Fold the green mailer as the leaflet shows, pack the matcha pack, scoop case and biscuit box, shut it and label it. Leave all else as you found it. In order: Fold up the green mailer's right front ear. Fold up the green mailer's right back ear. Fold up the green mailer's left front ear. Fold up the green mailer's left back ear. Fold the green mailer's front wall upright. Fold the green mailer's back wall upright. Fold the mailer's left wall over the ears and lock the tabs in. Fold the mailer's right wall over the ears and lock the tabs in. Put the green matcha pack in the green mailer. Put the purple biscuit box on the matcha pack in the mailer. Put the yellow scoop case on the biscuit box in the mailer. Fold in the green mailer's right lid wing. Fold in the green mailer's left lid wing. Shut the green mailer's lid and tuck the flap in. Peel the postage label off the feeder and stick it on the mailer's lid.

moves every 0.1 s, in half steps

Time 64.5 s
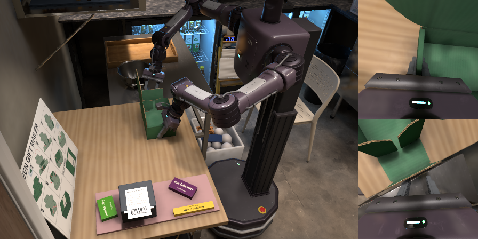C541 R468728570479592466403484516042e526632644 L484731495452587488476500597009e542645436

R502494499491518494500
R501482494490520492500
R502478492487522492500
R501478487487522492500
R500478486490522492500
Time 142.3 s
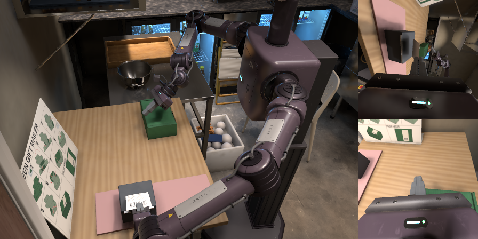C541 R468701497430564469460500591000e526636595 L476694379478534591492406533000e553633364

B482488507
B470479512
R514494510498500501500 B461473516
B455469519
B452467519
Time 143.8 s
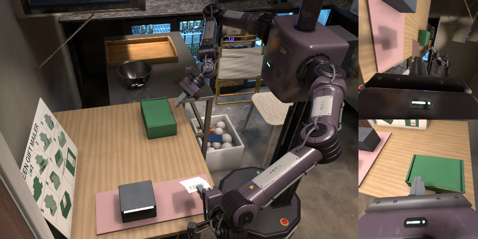C541 R502701513434564461450501586000e549636618 L523695397468534588488406532000e602633391

hold
hold
hold
hold
hold
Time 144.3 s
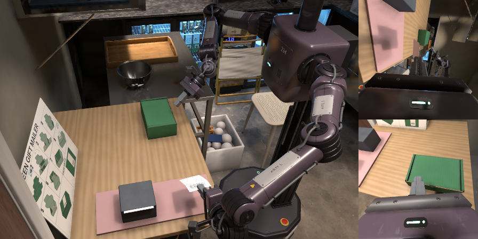C541 R502701513434564461450501586000e549636618 L523695398468534588488406532000e602633391

R497498509502498499536 L496498527500492500500
R491498516502496496500 L490498550500484500500e561530480
R487498516502496496500 L489496556500482500500e582534478
R484500516504496495500 L487494555498480501500e581532484
R479502519505494494500 L478494568498474501500e579526488
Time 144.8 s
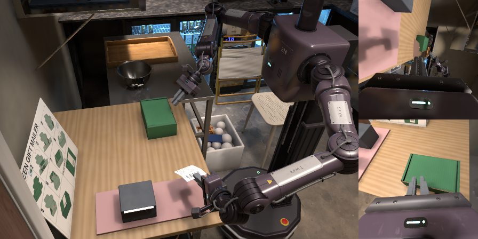C541 R499701517438568461446500584016e550635620 L520694410455535582483406531000e618639387

R475502524505494494500 L471492582500468500500e573512494
R473500528507492493500 L469490596501466502500
R471500529507492493500 L469490601501464502500
R473502528507492493500 L469492601501462502500
R473502528507492493500 L471494600501462502500
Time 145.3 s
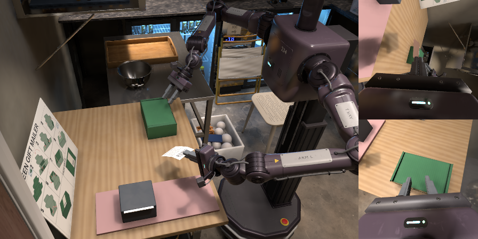C541 R491702524446574461440498580036e552632621 L511693436431535564475406524000e632641386

R470500527506492491500 L472494601501464502500
R470500527506492491500 L474496600501464502500
R472500526507492493500 L473496598501462502500
R473502528507492493500 L473498598500462500500e441560520
R473502528507492493500 L475498599500464500500e429568531
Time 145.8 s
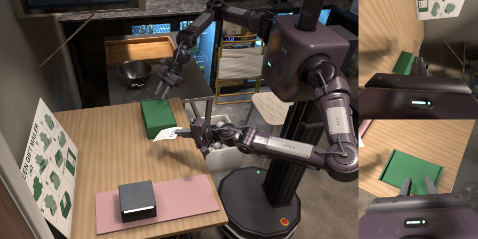C541 R482702531455581462434498575036e552631621 L502692463413534537469406514000e623652389

R472500526507492493500 L475496599500464500500e417574545
R474500525509492492500 L477498598500464500500e409582562
R474500525507492493500 L476496596501464502500e404584582
R473500528507492493500 L476498596501464502500e392572605
R473500528507492493500 L477498598500464500500e375544621
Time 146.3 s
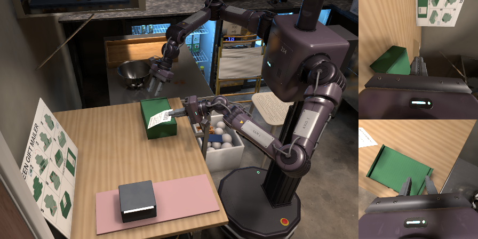C541 R474703538464586465428498569036e549628618 L495692489406534506466406502000e599672408

R472500526507492493500 L480500598499464498500e357504638
R472500526509492492500 L481500597499464498500e358468654
R474498525507492493500 L480498598498468501500e384454661
R475500524507492493500 L480496598499474503500e422456652
R476500526509492492500 L481496597499482503500e461478631
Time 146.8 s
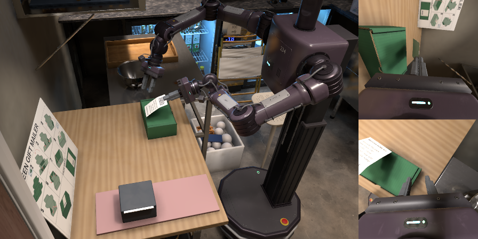C541 R466704546474591468423500563036e545626612 L488692516408534479467406493000e566665448

R475498520507492493500 L484500593500490500500e494506608
R487502499505496497500 L492526559500496500500
R504508478 L501552519
R512512465 L511562498
R511510463 L518556498
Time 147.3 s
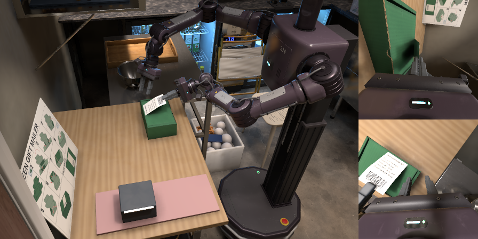C541 R464706543477593470421500561036e541626606 L487704527409534476467406492000e568670465

R508506480 L519548504
R505502494 L518542505
L514524503
hold
hold
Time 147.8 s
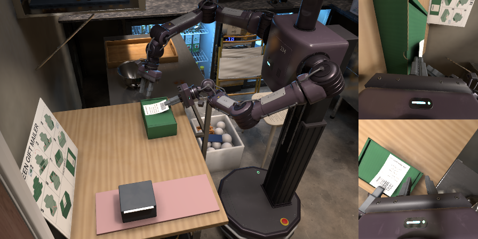C541 R465707542477593470421500561036e540627605 L490711528409534477467406492000e571674467

hold
hold
hold
R503498498 L504498495
R505498497 L504498492
hold
